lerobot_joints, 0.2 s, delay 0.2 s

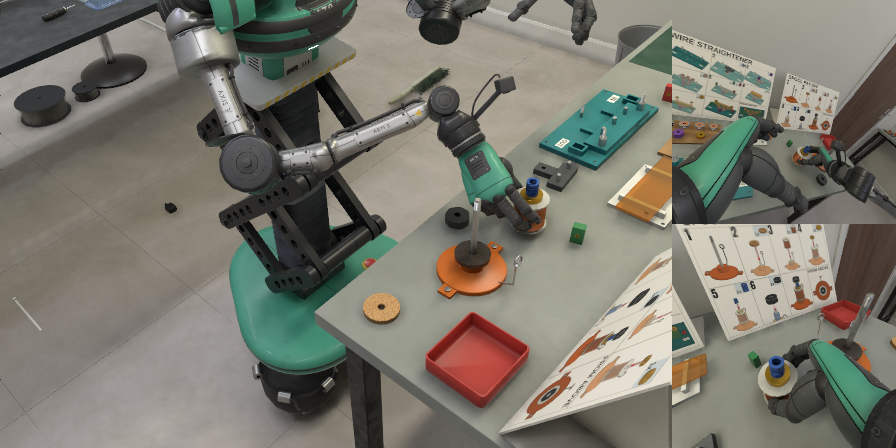R joints 47 19 -56 99 -2 -80 117, 599 -15 39, 46 43 -78, 68 -73 -1, 44, tips 15 16 124, 24 75 125, 6 75 125, -10 43 56, -22 42 51. L joints 17 30 20 126 77 -79 44, 466 203 245, 6 -87 -49, -100 -5 -4, 96, tips 15 12 123, 21 -106 124, 4 -106 125, -13 -107 122, -28 -104 102. Torso joints 234. Camera 995 -793 779, -55 49 -67, 71 70 -7
{"right_j1.pos": 47.2, "right_j2.pos": 19.5, "right_j3.pos": -56.2, "right_j4.pos": 98.6, "right_j5.pos": -2.2, "right_j6.pos": -80.4, "right_j7.pos": 116.8, "right_grip.pos": 46, "right_thumb_x.pos": 14.8, "right_thumb_y.pos": 15.8, "right_thumb_z.pos": 124.3, "right_index_x.pos": 23.6, "right_index_y.pos": 75.0, "right_index_z.pos": 125.2, "right_middle_x.pos": 6.2, "right_middle_y.pos": 74.7, "right_middle_z.pos": 125.2, "right_ring_x.pos": -9.7, "right_ring_y.pos": 43.3, "right_ring_z.pos": 55.7, "right_little_x.pos": -22.0, "right_little_y.pos": 41.7, "right_little_z.pos": 50.7, "left_j1.pos": 16.8, "left_j2.pos": 30.1, "left_j3.pos": 19.7, "left_j4.pos": 125.7, "left_j5.pos": 77.3, "left_j6.pos": -79.1, "left_j7.pos": 43.5, "left_grip.pos": 100, "left_thumb_x.pos": 15.0, "left_thumb_y.pos": 12.0, "left_thumb_z.pos": 123.1, "left_index_x.pos": 21.1, "left_index_y.pos": -105.6, "left_index_z.pos": 124.2, "left_middle_x.pos": 4.0, "left_middle_y.pos": -106.2, "left_middle_z.pos": 125.3, "left_ring_x.pos": -12.6, "left_ring_y.pos": -106.9, "left_ring_z.pos": 121.5, "left_little_x.pos": -28.1, "left_little_y.pos": -104.4, "left_little_z.pos": 102.2, "t1.pos": 234.0}

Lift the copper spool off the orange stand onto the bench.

{"right_j1.pos": 46.6, "right_j2.pos": 19.6, "right_j3.pos": -56.5, "right_j4.pos": 98.1, "right_j5.pos": -2.8, "right_j6.pos": -79.4, "right_j7.pos": 117.3, "right_grip.pos": 30, "right_thumb_x.pos": 18.1, "right_thumb_y.pos": 41.9, "right_thumb_z.pos": 118.3, "right_index_x.pos": 22.5, "right_index_y.pos": 62.5, "right_index_z.pos": 122.7, "right_middle_x.pos": 6.1, "right_middle_y.pos": 61.7, "right_middle_z.pos": 121.1, "right_ring_x.pos": -9.8, "right_ring_y.pos": 43.5, "right_ring_z.pos": 55.5, "right_little_x.pos": -21.4, "right_little_y.pos": 41.0, "right_little_z.pos": 51.5, "left_j1.pos": 16.7, "left_j2.pos": 30.1, "left_j3.pos": 19.8, "left_j4.pos": 125.8, "left_j5.pos": 77.3, "left_j6.pos": -79.1, "left_j7.pos": 43.5, "left_grip.pos": 100, "left_thumb_x.pos": 15.0, "left_thumb_y.pos": 12.0, "left_thumb_z.pos": 123.1, "left_index_x.pos": 21.1, "left_index_y.pos": -105.6, "left_index_z.pos": 124.2, "left_middle_x.pos": 4.0, "left_middle_y.pos": -106.2, "left_middle_z.pos": 125.3, "left_ring_x.pos": -12.6, "left_ring_y.pos": -106.9, "left_ring_z.pos": 121.5, "left_little_x.pos": -28.1, "left_little_y.pos": -104.4, "left_little_z.pos": 102.2, "t1.pos": 234.5}
